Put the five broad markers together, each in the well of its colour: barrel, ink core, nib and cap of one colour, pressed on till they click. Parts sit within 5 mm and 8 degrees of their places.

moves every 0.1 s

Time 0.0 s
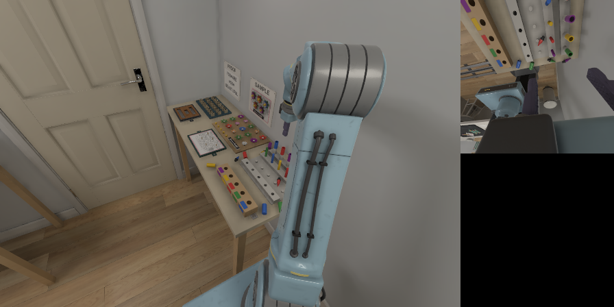C541 R550600392500600500589500545072e535523317

hold
R501502502500503500500
R503505505500506500460
R506511510500511500460
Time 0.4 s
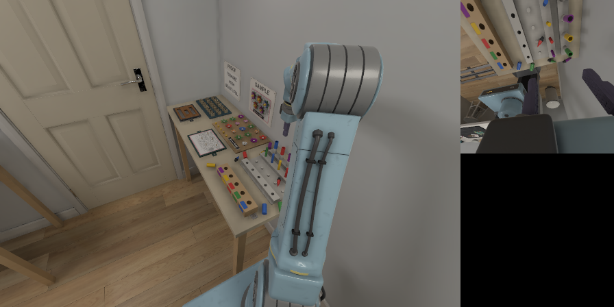C541 R551601394500600500592500540060e535523318

R509519514500517500461
R512528519500523500500
R515535523500527500500
R516539525500529500500
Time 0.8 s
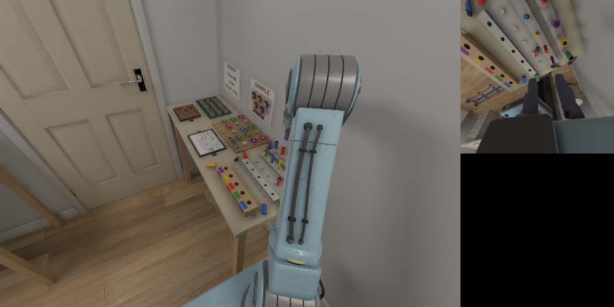C541 R556614402499600499600501505027e537529329

R516541525501530500500
R516541525501530499500
R515540524500529499500
R512536520500525500500
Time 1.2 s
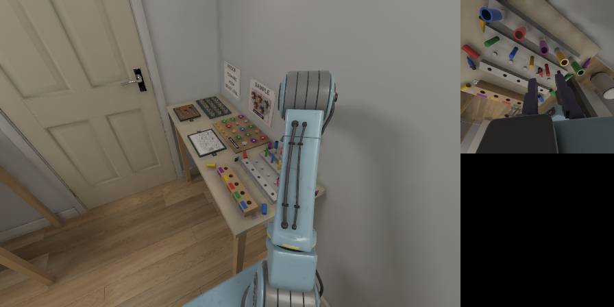C541 R563632413500600499592500462027e538540344

R510529515501519500500
R507521510501513500500
R504515507500508500500
R502510503500504500500
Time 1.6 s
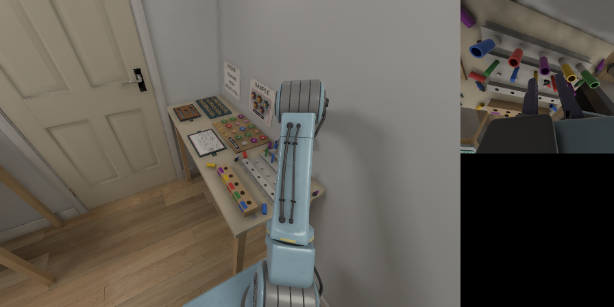C541 R565640417500600500584500446027e539548352

R501506501
hold
hold
R500500500
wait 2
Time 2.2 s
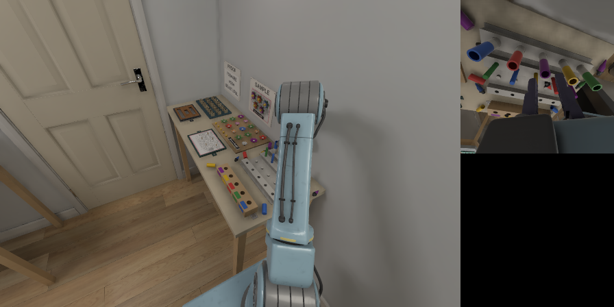C541 R566641417500600500584500446027e539549352

R500501500
R501507501500501500500
R502514502
R501521501
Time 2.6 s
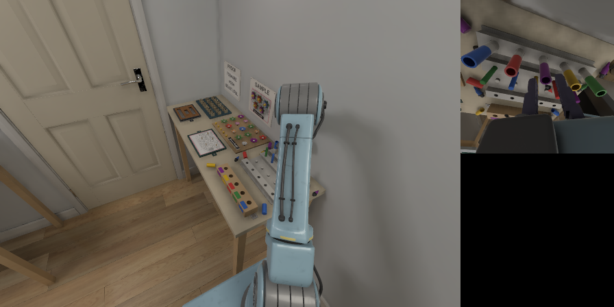C541 R566645418500600500584500445027e539550354

R500524500
R500519500
R501510500
R501504499
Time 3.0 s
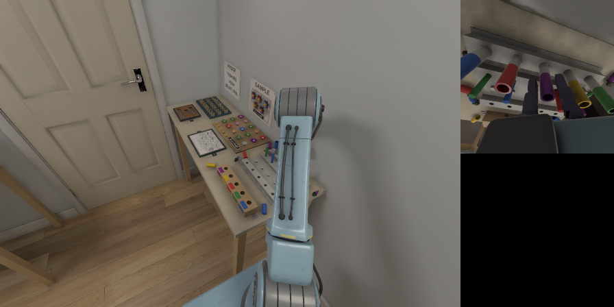C541 R566652418500600500584500445027e540554357

R502501498
hold
hold
R500500500500500500487
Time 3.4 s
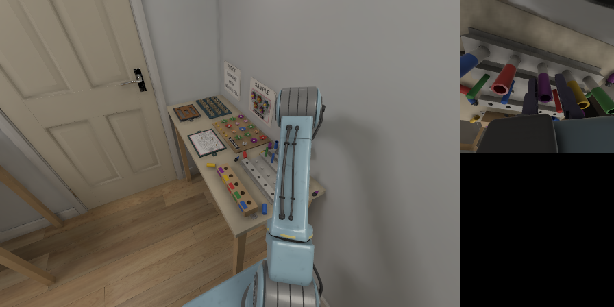C541 R567652417500600500584500445027e541554356

hold
hold
hold
hold
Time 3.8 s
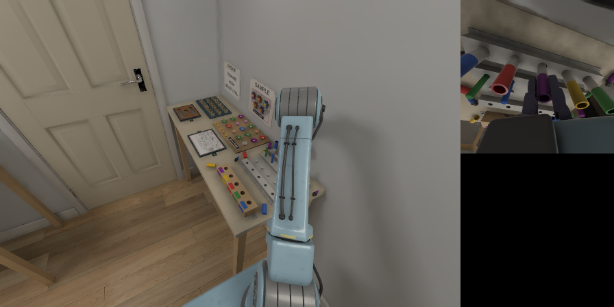C541 R567652417500600500584500445017e541553356

R500500500500500500495
hold
hold
R500492500
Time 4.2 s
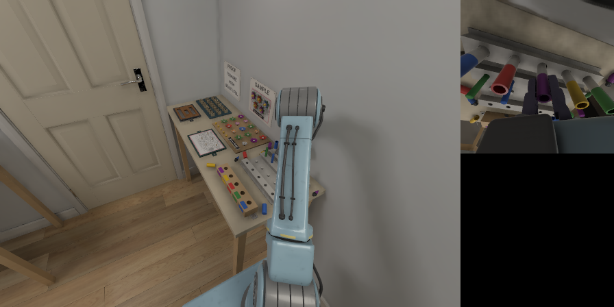C541 R567652417500600500584500445017e541553356

R499482500
R497473500
R494468499500499500500
R487467498500497500500
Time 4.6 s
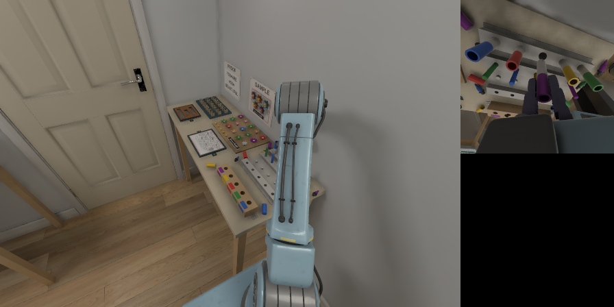C541 R565640417500600500584500446017e539549352

R479471496500495500500
R468478495500493500500
R459484493500492500500
R451491492499491500500
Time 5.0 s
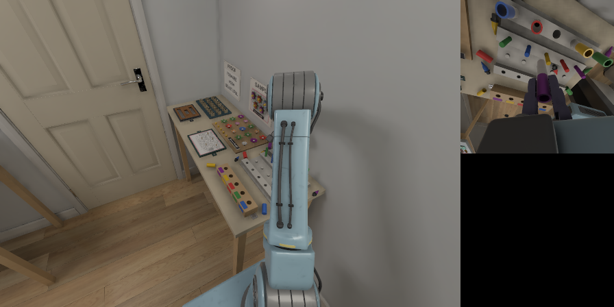C541 R550631414500600501589500455017e532541346

R446497491499489500500
R444503491500488500500
R444506491500489500500
R445508491500489500500
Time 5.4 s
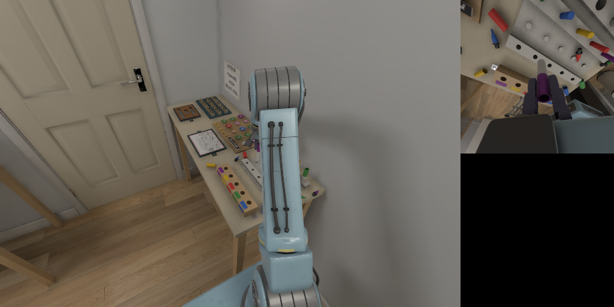C541 R526633410500600500596500471017e522538342

R445509491500489500500
R445510491500489500500
R446511492500489500500
R453512492500491501500
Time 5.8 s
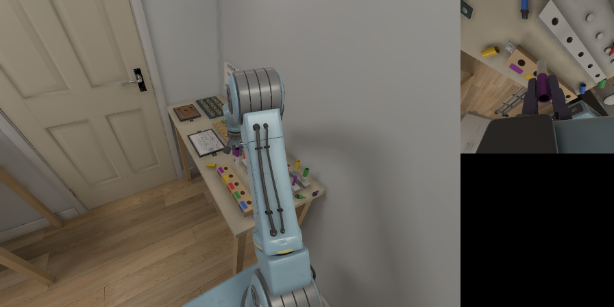C541 R503637406500600500599500487017e512538341

R462511493500493501500
R475509495500495500500
R484507497500496500500
R492505499
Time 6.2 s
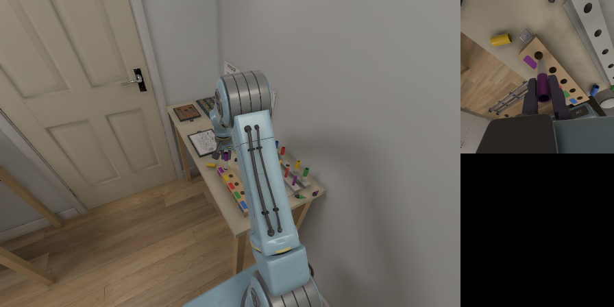C541 R493641404500600500600500494017e506540341

R496504500
hold
hold
R500500500
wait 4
R501501504
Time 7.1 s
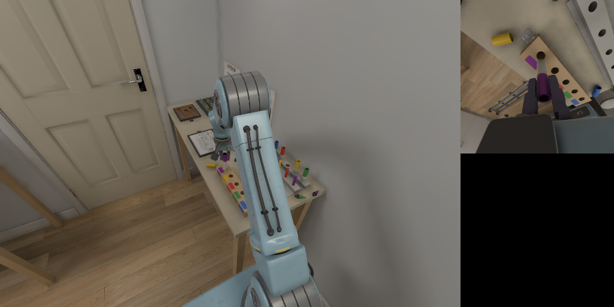C541 R492642405500600500600500494017e506541341

R502502508
R501503507
R500503504
R500503502
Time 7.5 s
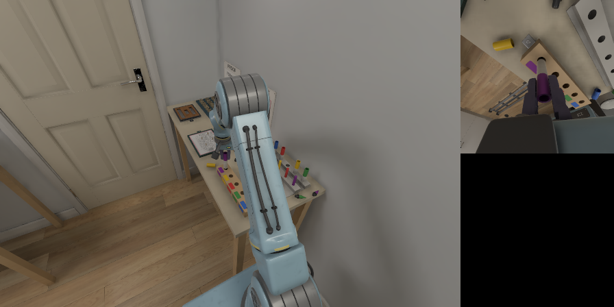C541 R493643407500600500600500494017e506542343

R500504501
R500504500
R500505499
R500509500
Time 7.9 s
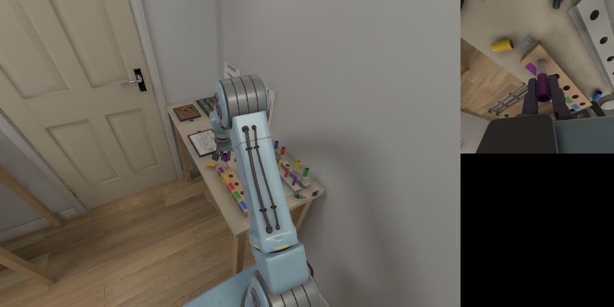C541 R493645407500600500600500494017e506543344

R500512500
R500515500
R500514500
R500511500
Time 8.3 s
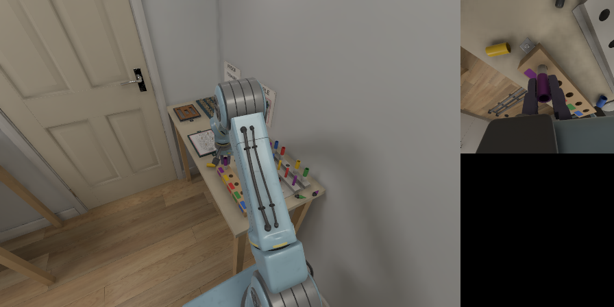C541 R493651407500600500600500494017e505546347

R500507500
hold
hold
hold
R500500500500500500510
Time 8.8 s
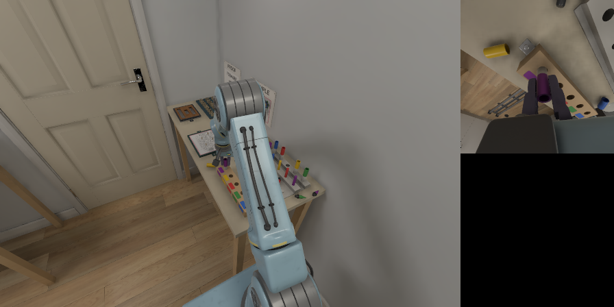C541 R493652407500600500600500494017e505547348

R500500500500500500507
hold
hold
R499496500
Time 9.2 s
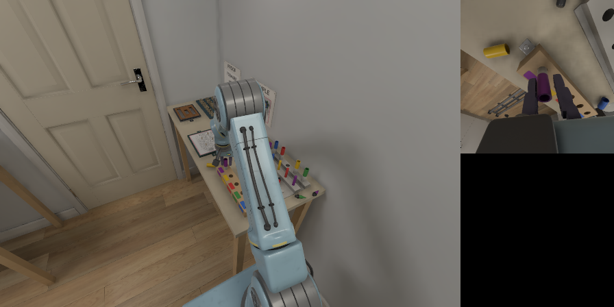C541 R493652407500600500600500494024e505547348

R498488500
R498481500
R500478500
R505480502500501500500
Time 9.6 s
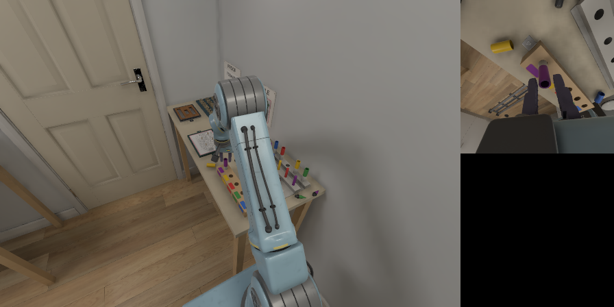C541 R492645407500600500600500494024e505543344

R511486504500502500500
R521492507500504500506
R533495510500507500500
R543496513500510500500
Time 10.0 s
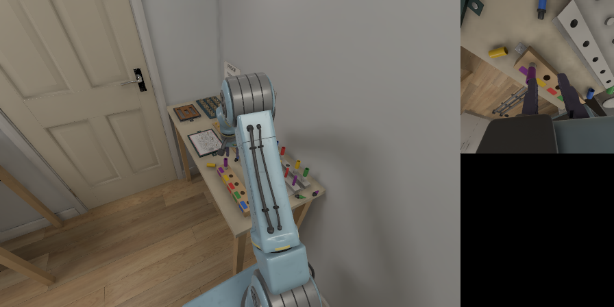C541 R501640410500600500599500488030e509542344

R549497516500511500500
R552497517500511500500
R553498517500511500500
R553499517500512500500
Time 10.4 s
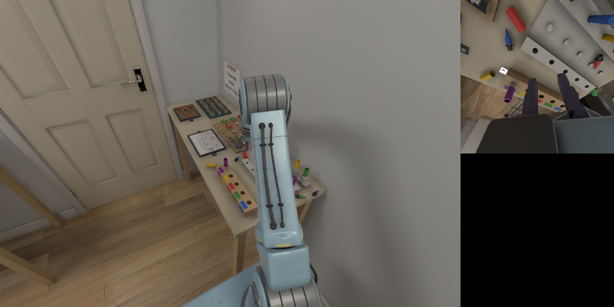C541 R523639417500600500596500472030e519544348

R552499517500512500500
R552499517500511499497
R552500516500511499500
R547502515500510500500
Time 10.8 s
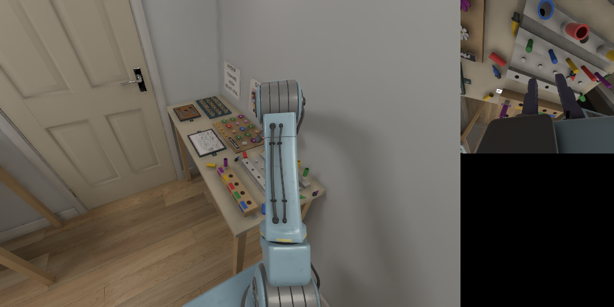C541 R545639424501600500589499455027e529550354

R540503513500509500500
R528504509500507500500
R519504505500504500500
R511504503501502500500
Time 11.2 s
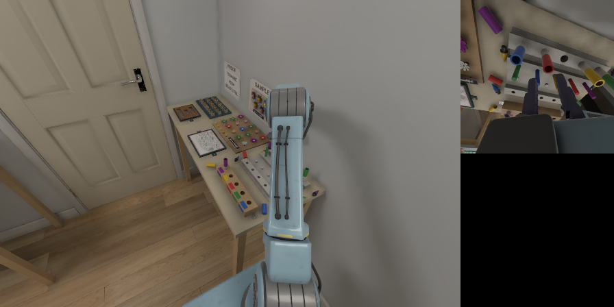C541 R558640429500600500584500446027e535555358

R505504502
R502503501500501500500
hold
hold
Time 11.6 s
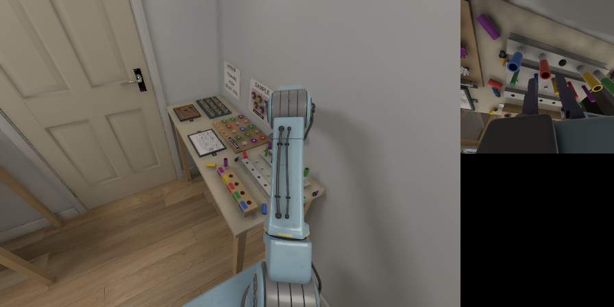C541 R560642429500600500584500445027e536556359

hold
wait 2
R500507500
R501514500
R501521500
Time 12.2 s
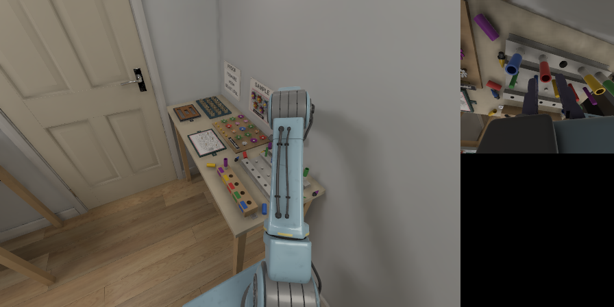C541 R560644429500600500584500445027e537557360

R501523500
R500518500
R500510500
R501504499
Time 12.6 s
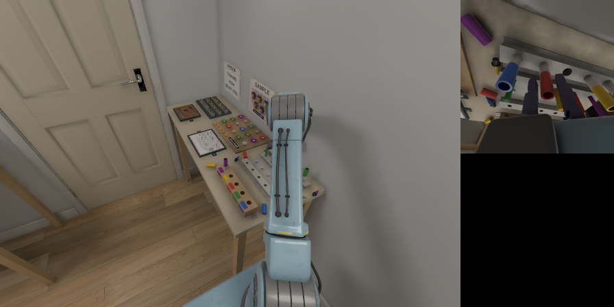C541 R560652429500600500584500445027e537561362

R503502498
hold
hold
R500500500500500500487
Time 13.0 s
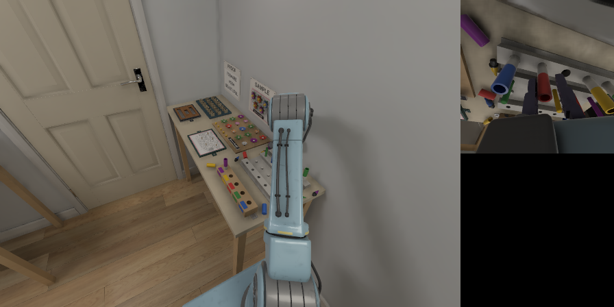C541 R561652429500600500584500445027e537561362

hold
hold
hold
R500500500500500500494
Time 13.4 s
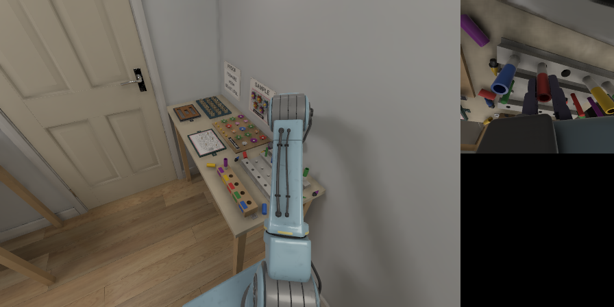C541 R561652429500600500584500445017e537560362

hold
hold
R500492500
R500482500
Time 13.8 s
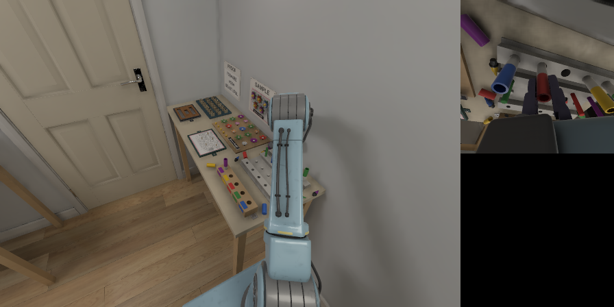C541 R561651429500600500584500445017e537560361

R498472498500499500500
R495466496500498500500
R489466491500497500500
R483470486500496500500
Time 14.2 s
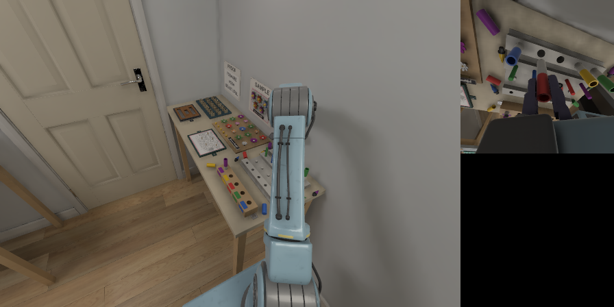C541 R559638427500600500585500447017e535553356

R474475479500493500500
R467481473499491500500
R462488468499490500500
R459494466500489500500
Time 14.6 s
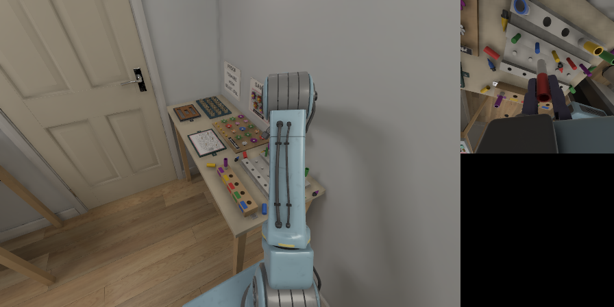C541 R545630416500600500591500458017e529541345

R456499464500489500500
R456503464500489500500
R457506464499489500500
R457507464499488500500
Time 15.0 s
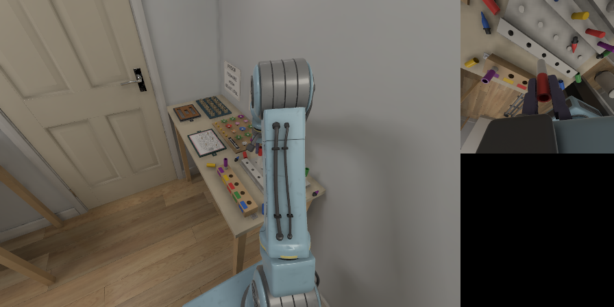C541 R527630400500600500597500474017e521532334

R457509465500488500500
R458512466500489500500
R465515470500491500500
R473516477500493500500
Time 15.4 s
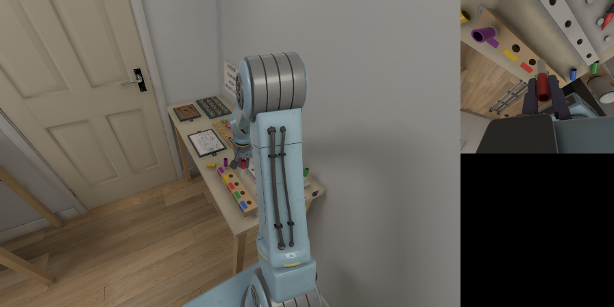C541 R509635385501600501599499490017e515528326

R483515486500495500500
R490513492
R496509497
R498505499
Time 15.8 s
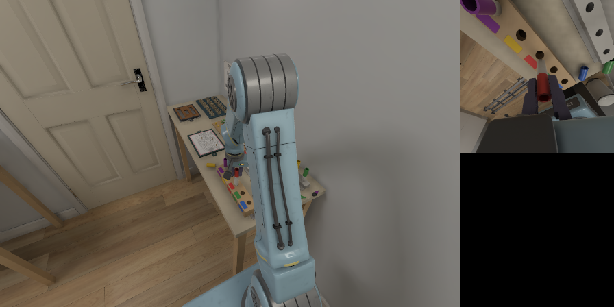C541 R504641381501600501600499494017e513529327

R500502500
hold
hold
hold
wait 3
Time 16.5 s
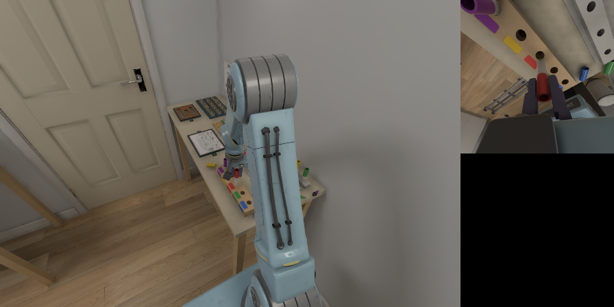C541 R504641381501600501600499494017e512529327

R500502505
R501503509
R501503508
R500503504
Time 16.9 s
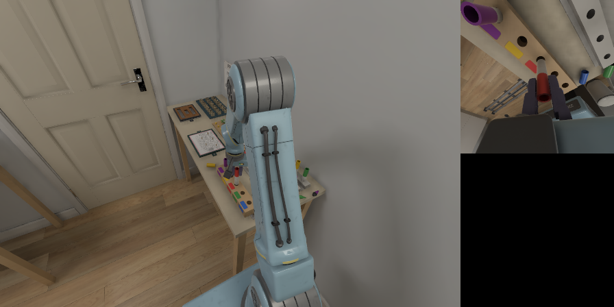C541 R505642383501600500600499494017e512530329

R500503502
R500504501
R500504500
R500505499
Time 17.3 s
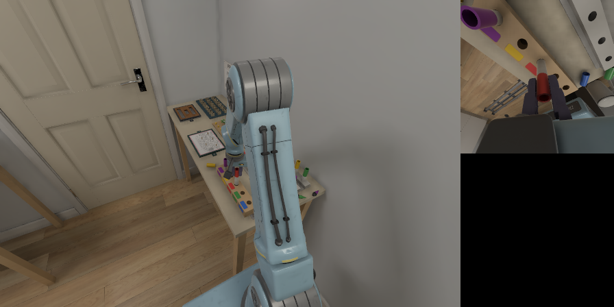C541 R504644384501600501600499494017e512531331

R500508500
R500512500
R500515500
R500515500
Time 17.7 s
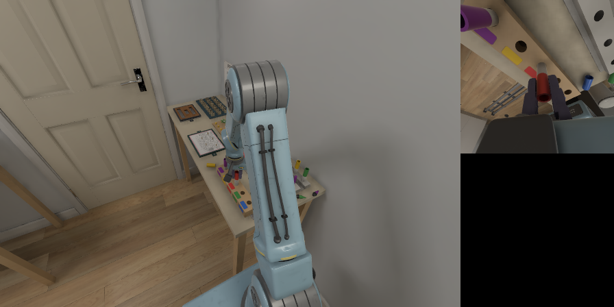C541 R504649384501600500600499494017e511533334

R500511500
R500506500
hold
hold
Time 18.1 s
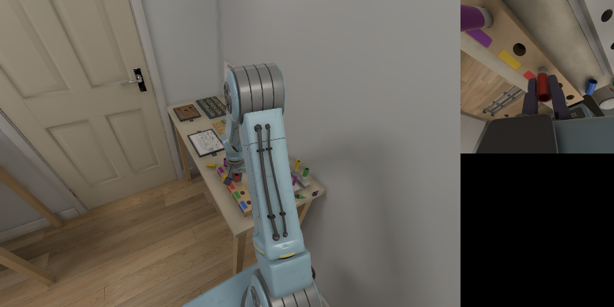C541 R504652384501600501600499494017e511535336

hold
R500500500500500500510
R500500500499500500507
hold
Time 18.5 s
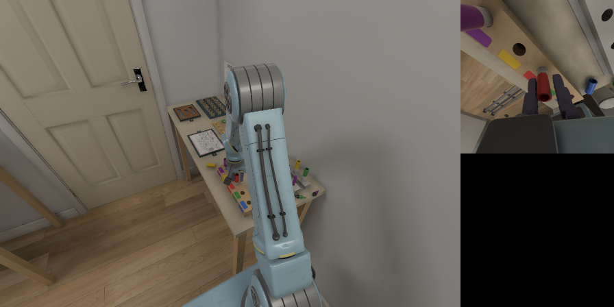C541 R504652384501600500600499494024e511535336

hold
R500499500
R499492500
R498484500
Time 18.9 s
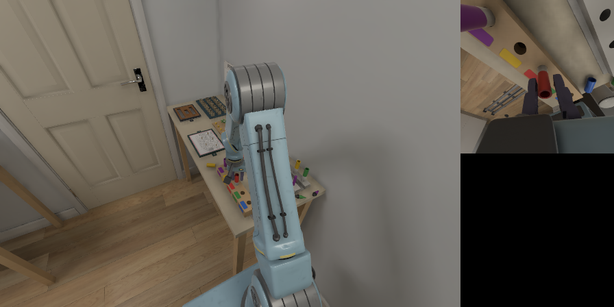C541 R504650384501600500600499494024e511535335

R499478500
R502477500
R509483501500502500500
R518490503500504500507
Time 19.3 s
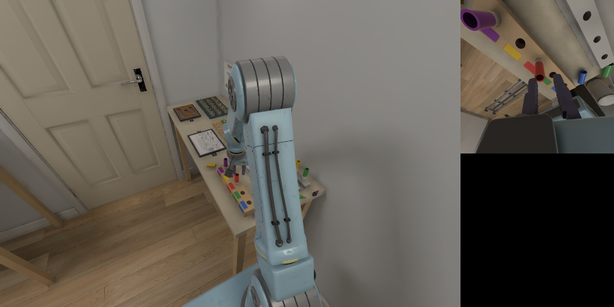C541 R507641384501600500600499492024e513531330

R531494505500506500500
R543495506500508500500
R551497507500510501500
R555498508500511500500
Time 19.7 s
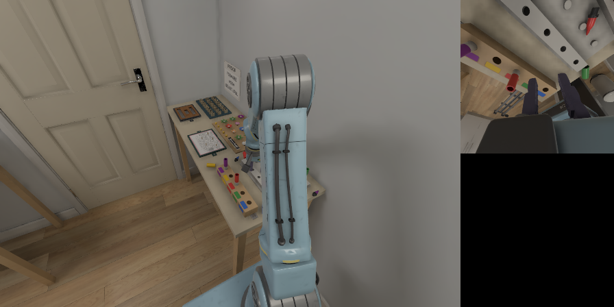C541 R525640387500600500598500480031e520530330

R556498508500511500500
R555498507500511500500
R556498507500512500500
R555499508500511500496
